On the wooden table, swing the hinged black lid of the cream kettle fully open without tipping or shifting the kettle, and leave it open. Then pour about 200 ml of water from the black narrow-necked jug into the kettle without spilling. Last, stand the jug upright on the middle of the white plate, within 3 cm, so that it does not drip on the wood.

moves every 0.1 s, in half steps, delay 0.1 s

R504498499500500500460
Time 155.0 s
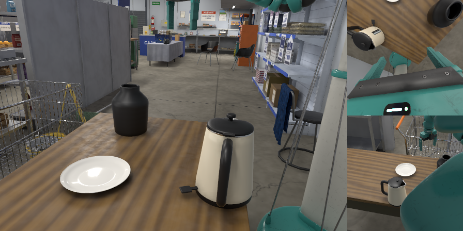C519 R507500456500600500443500582110e544442496

R498504487498498500460
R490514468492496498460
R480528443486492499500
R472542423480488498460
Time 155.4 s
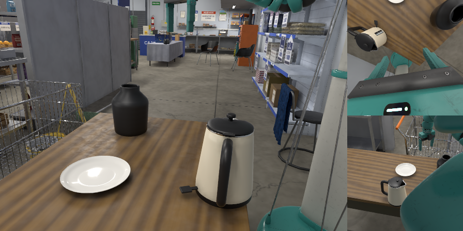C519 R505502451502600496442504581081e543442494

R470550411478486498475e468550455
R472552405476486499500
R476552402473486501500
R482554405475486501500
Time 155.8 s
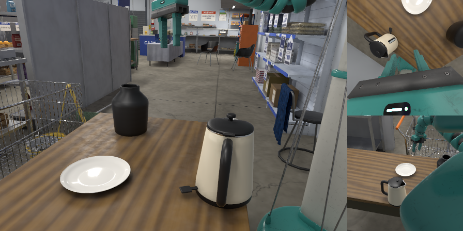C519 R498513433505598481434518573046e536450484

R492556407475486505500
R503562409474484507500
R521562414475482513500
R539562424478482518500
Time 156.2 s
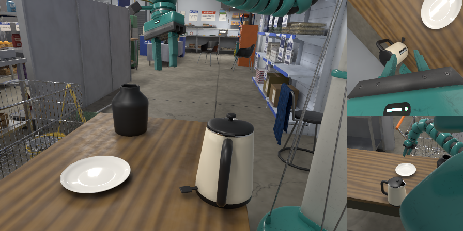C519 R497526413507593464426528561046e534461474

R562556443484480519500e547556501
R574542465492480521500e562552508
R578526478496482522500e573562504
R555502478495486515500e566564486
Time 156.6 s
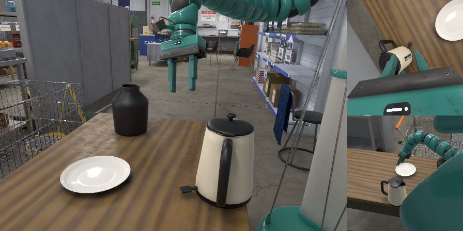C519 R510537403500590457414522547046e543474473

R531496490498492508500e552558471
R519508506e545556470
R517508507502498502500e541544469
R520506504504498503500e537530468
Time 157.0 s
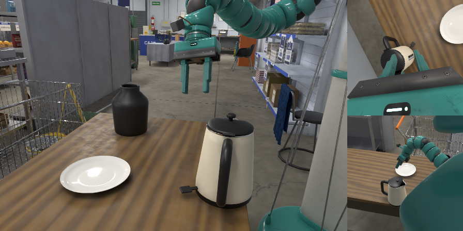C519 R516537401497590456411517542046e556486469

R524506501504496503500e537524468
R523502498503496505500e534518470
R524506501504496503500e534518472
R522502500503496505500e531512475
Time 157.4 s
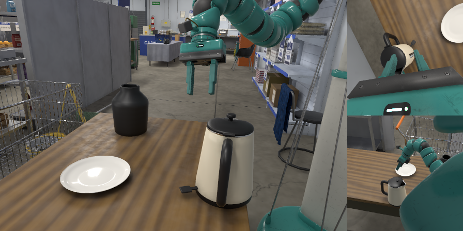C519 R520538402496590457410515540046e565492463

R523502498503494505500e529510477
R525502499504494503500e527512475
R542500504507492507500e555510458
R564498506510486510500e586508447
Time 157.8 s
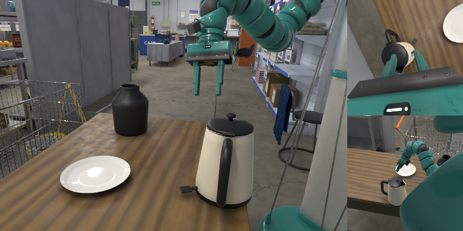C519 R524538402495591458408512537046e572494457

R580498507514484511500e597502443
R572498508514486511500e583504449
R556498507513488509500e566500466
R532498504
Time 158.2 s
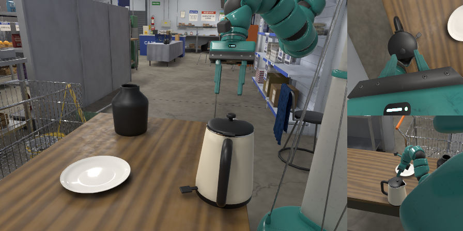C519 R538537404491593464404502528046e591495446

R514500501
hold
hold
hold
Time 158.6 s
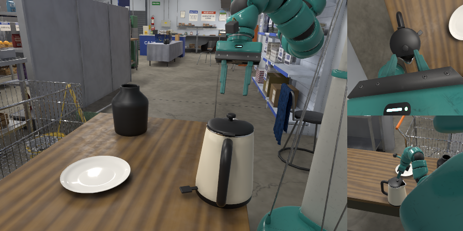C519 R541538405491594467403500526046e595495444

hold
R504496499
R506496499
hold
R504498501
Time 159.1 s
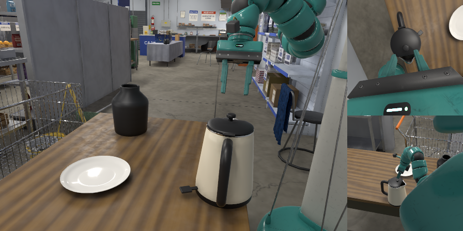C519 R541537405491594467403500526046e595495444

hold
R502498500500500500490
R501512494
R500534488e496532499
R499548482
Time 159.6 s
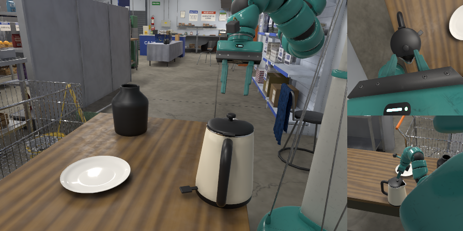C519 R541538404491594467403500526043e595495444

R498550479
R499544484
R500532488
R502516492
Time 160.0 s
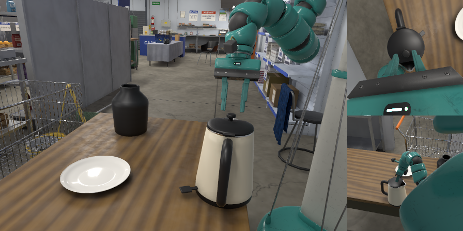C519 R540549401492594467403501526036e593503445

R501504496e498516498
hold
R502498498
R504500499500500500497
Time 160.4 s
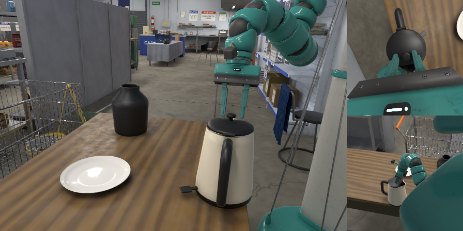C519 R540551400491594467403500526036e593506445

R502500500500500500496
hold
R502498500
R504498499500500502497
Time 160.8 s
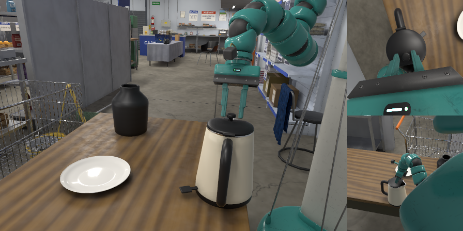C519 R540552400492594467403501526032e593506445

R504498499
R502498500500500500497
R502498500
R504498499500500500497
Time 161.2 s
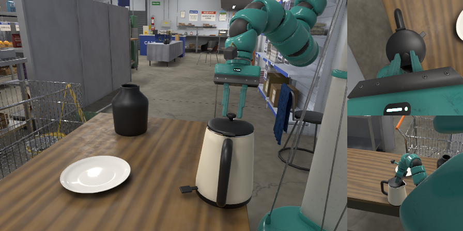C519 R540552400491594466404500526026e593507445

hold
R506498499500500500497
hold
hold
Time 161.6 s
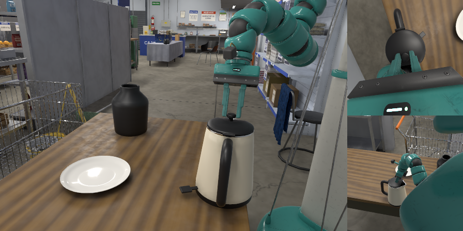C519 R540552400491594466404500527024e593507445

hold
R505494497
R505488495
R504480491
R503474486
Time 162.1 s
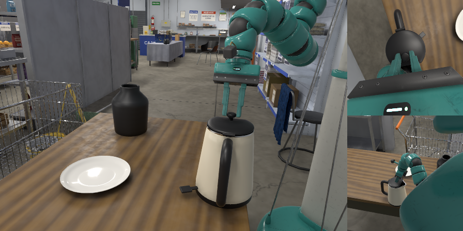C519 R540551400491594467404500527024e593506445

R499470482
R498470477500500500500
R499472473
R497472471500500500496
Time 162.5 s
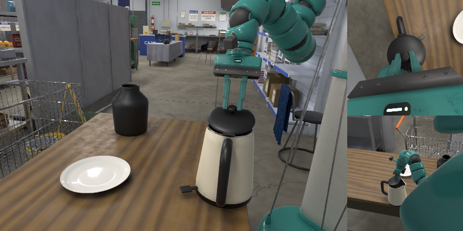C519 R539545397491594467404500527024e590502443

R496476469500500500508
R496480467
R495482464
R495486464498498500500
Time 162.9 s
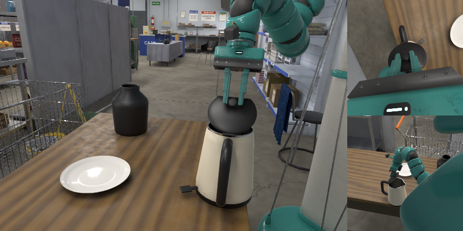C519 R537540390490594468404499527024e585497442

R497492465
R496494467
R496496469
R499498475
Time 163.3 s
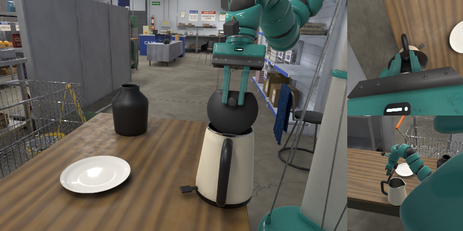C519 R535538383491594468404500526024e577493442

R501498482
R502498488
R503498493
hold
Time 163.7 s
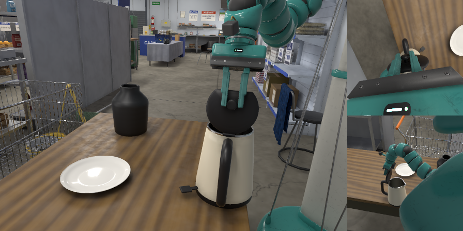C519 R534538379491594468404500526024e574491441

hold
hold
R502498498500500500540
R502498498500500500540
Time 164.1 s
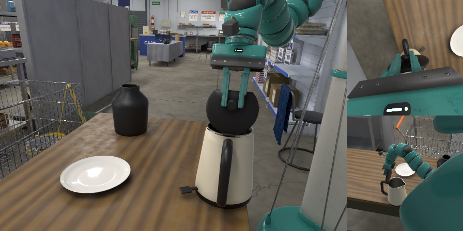C519 R534538379491594467404500526024e574491441

R504498499498500500540
R504498499498500500540
R504498499500500500540
R502500500500500500540
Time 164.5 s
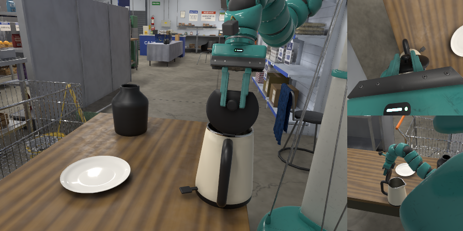C519 R534538379491594467404500526029e574491442

R502498500500500500540
R502498500500500502540
R502498500500500502534
hold
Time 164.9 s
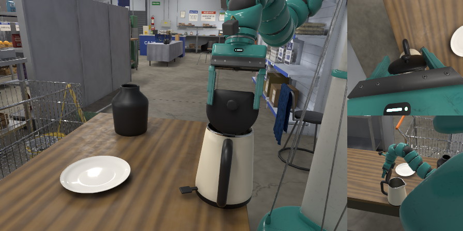C519 R534538378491594467403500526098e574491441

R502496500
R505478505
R508456512
R508428520
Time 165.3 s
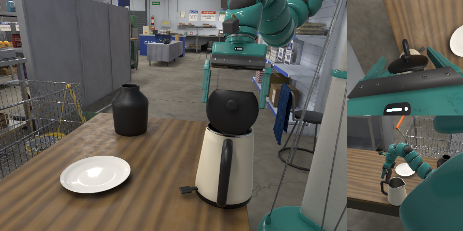C519 R534536379491594467404500526110e574491442

R504412523500502500500
R482422521499512506500
R456448518497522514500
R439466519495528517500
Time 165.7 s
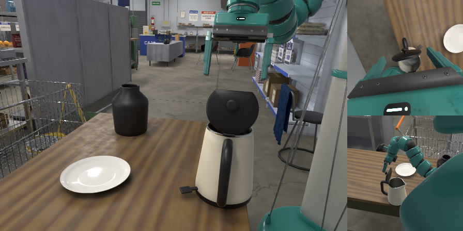C519 R533521383488593466405499530110e575483442

R437480522495532517500
R440488527495532517500
R443490532496532520500
R444492536496532520500
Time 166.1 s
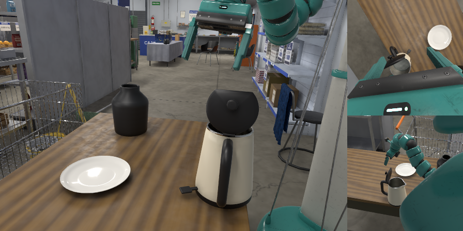C519 R520516388470589467414489550110e576484441

R446494538496532520500
R449494541496532520500
R451496543496532520500
R454494548496532522500
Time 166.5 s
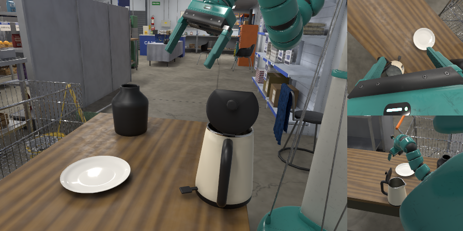C519 R509515395453584473428481567110e579489440

R456492550496532522500
R461494554496532522500
R463498556496532522500e512530502
R462496558496530522500
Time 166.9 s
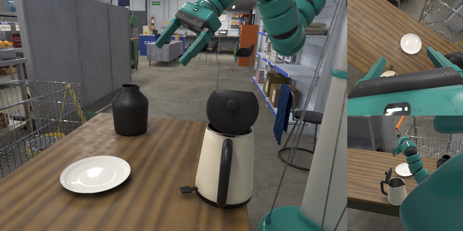C519 R497514407435574484451475584110e581495439

R464494558496530522500
R468492561497530524500
R471494566497530524500
R475494568497530524500
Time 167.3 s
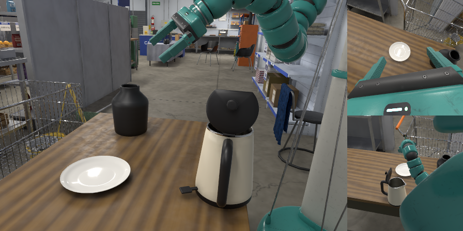C519 R489513420422562498475471593110e582502441

R474492570497530524500
R474490570497528526500
R476490571495528526500
R479490575497528526500
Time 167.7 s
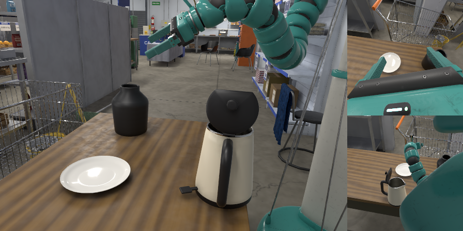C519 R483512435414548515501472596110e581510444

R481490578497526526500
R483492578497526524500
R482490580497528526500
R484488581497528526500
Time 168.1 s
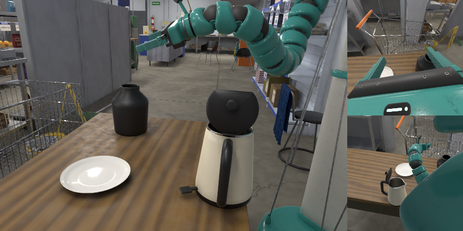C519 R478510451411533531524477594110e579518450

R486486583497526526500
R490486584497526528500
R490486586497526528500
R492488586499524526500
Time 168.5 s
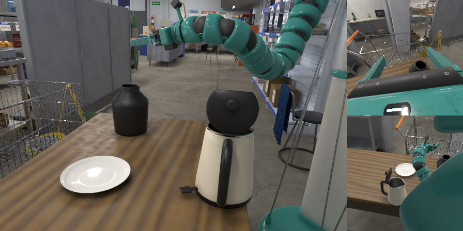C519 R474508469414517548546486588110e574524458

R492490584499524526500
R495490568498520522500
R499490549499514516500
R503494525
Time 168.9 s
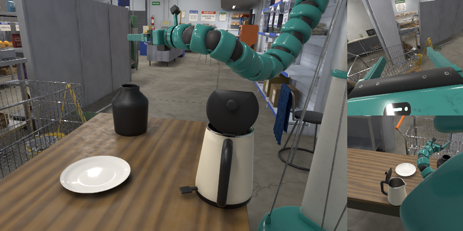C519 R471506487422502562562498578110e569528466

R504498509500502502500
hold
R502498498
hold
hold
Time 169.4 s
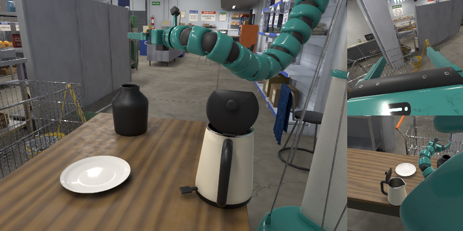C519 R471506490423500564564500577110e568529468

R504500501
R504508501e499510494
R502518498e499522494
R502530498e499532496
R502538498e500538498
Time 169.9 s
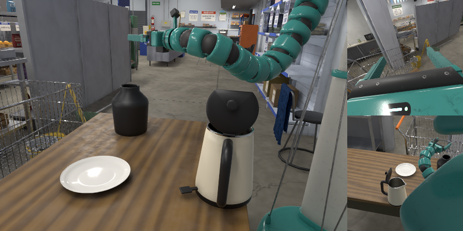C519 R471508490424500565565500576110e568531467

R504546499e500544500
R504546501e500546502
R502544500e498544502
R502542500e498542500
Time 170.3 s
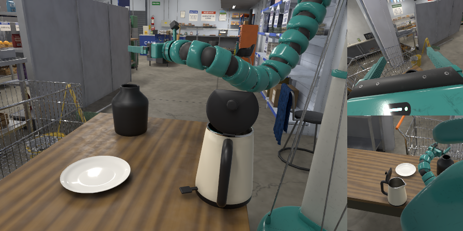C519 R471518490424500564564500576110e568540467

R504538499e498540500
R504536499e498540500
R502540498e498542500
R502542500e498542500
